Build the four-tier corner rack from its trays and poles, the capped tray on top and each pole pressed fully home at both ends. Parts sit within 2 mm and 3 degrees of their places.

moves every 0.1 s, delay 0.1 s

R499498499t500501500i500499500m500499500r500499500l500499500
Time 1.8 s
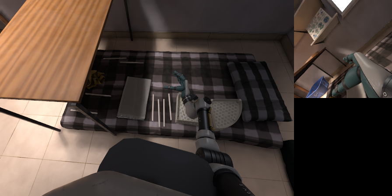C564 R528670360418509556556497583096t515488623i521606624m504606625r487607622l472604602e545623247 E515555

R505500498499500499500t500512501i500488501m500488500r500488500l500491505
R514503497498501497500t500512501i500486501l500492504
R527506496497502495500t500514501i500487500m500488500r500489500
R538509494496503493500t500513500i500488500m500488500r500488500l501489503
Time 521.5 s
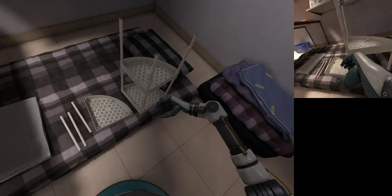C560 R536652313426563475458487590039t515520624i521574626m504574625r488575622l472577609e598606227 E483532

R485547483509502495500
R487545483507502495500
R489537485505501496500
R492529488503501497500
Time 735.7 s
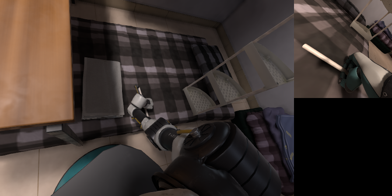C560 R580726328501600500596499528001t518535605i519558606m506544572r490540564l479539558e560620264 E453547

Rt502517491i503484492m500500497r500500497
Rm500500497r500500497l500500498
Ri503484491m500500497r500500497l500500498
Rm500500497r500500497l500501498
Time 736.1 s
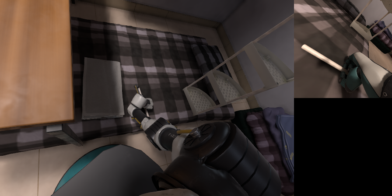C560 R580726328500600500596499528000t517536605i519558606m506544568r490540561l479539555e560620264 E453547

Rl501499499
hold
Rm500500499
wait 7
R500493499
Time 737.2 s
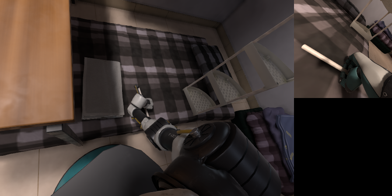C560 R580726328500600500596499528000t517536605i519558606m507544566r491540559l479539554e560620264 E453547

R500486499
R501479500
R501476500
R501475500
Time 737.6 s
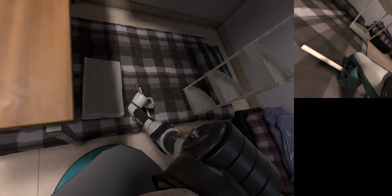C560 R580719328500600500596500528000t517536605i519558606m507544566r491540559l479539554e567620259 E453547

R500476500
R500484499
R500493500
hold
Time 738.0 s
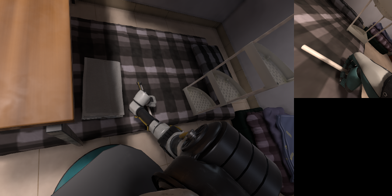C560 R580713328500600500596500528000t517536605i519558606m507544566r491540559l479539554e572618256 E453547

hold
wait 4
R499498499
hold
hold
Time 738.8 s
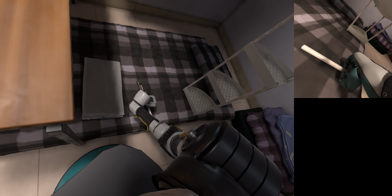C560 R580713328500600500596500528000t517536605i519558606m507544566r491540559l479539554e572618256 E453547

hold
B500500499
B499500493
B499500484
B498500474
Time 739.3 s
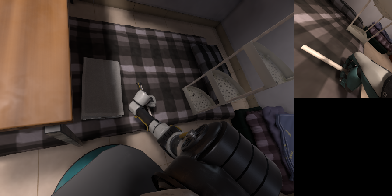C560 R580713328500600500596500528000t517536605i519558606m507544566r491540559l479539554e572618256 E453547

B498500465
B497500457
B497500449
B496500442
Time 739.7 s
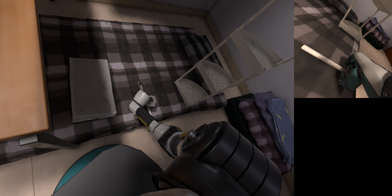C560 R580713328500600500596500528000t517536605i519558606m507544566r491540559l479539554e572618256 E453547

B496499436
B495499431
B495500426
B495500421
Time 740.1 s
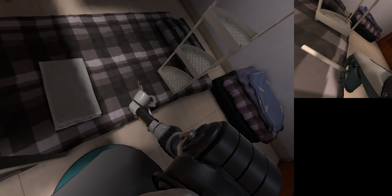C560 R580713328500600500596500528000t517536605i519558606m507544566r491540559l479539554e572618256 E453547

B495500418
B494500416
B494500415
B495500415
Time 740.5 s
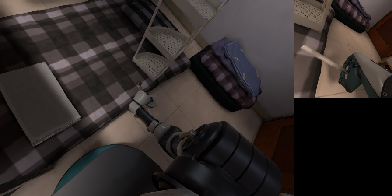C560 R580713328500600500596500528000t517536605i519558606m507544566r491540559l479539554e572618256 E453547

R500498500 B495500416
B495499418
B494499420
B495500424
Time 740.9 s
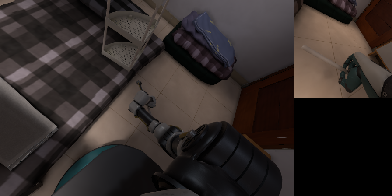C560 R580713328500600500596500528000t517536605i519558606m507544566r491540559l479539554e572618256 E453547

B495500429
B496500435
B496500441
B497500448
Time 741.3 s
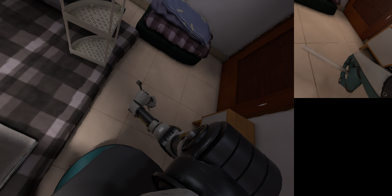C560 R580713328500600500596500528000t517536605i519558606m507544566r491540559l479539554e572618256 E453547

B497500455
B497500462
B498499472
B499499480
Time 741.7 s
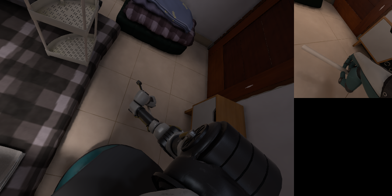C560 R580713328500600500596500528000t517536605i519558606m507544566r491540559l479539554e572618256 E453547

B500500490
hold
hold
hold
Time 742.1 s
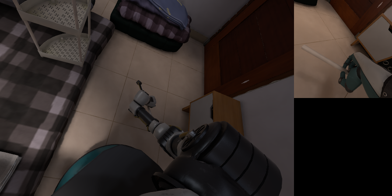C560 R580713328500600500596500528000t517536605i519558606m507544566r491540559l479539554e572618256 E453547

hold
E501498
E508482
E520452
E534417
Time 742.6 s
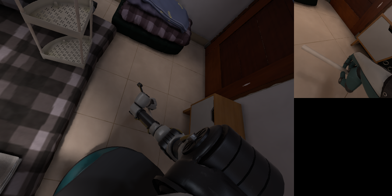C559 R583714325500600500597500525000t517536605i519558606m507544566r491540559l479539554e573619253 E455543

E546388
E552373
E551376
E543397
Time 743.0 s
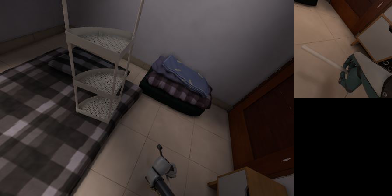C539 R602721300500600500600500507000t517536605i519558606m507544566r491540559l479539554e579626231 E466515

E528432
hold
hold
hold
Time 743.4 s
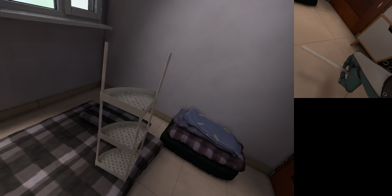C528 R609725289500600500600500498000t517536605i519558606m507544566r491540559l479539554e580631222 E472502

hold
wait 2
R499494507499496500500
R498490515498492500500
R497485526497488500500
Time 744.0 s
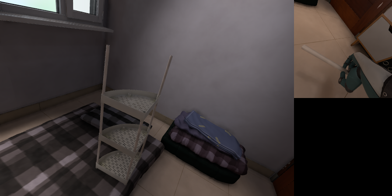C528 R609725290500600499600500501000t517536605i519558606m507544566r491540559l479539554e580631224 E472502

R495482531496485500500
R494478536496482500500
R493476537496481500500
R492473539496480500500
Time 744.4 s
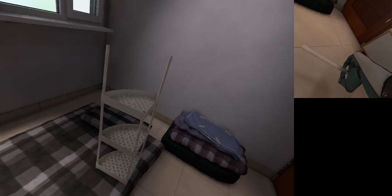C528 R608718303501600493597501524000t517536605i519558606m507544566r491540559l479539554e581630230 E472502

R490472539496480499500
R490470538496481498500
R489468538497481498500
R488466537497480498500
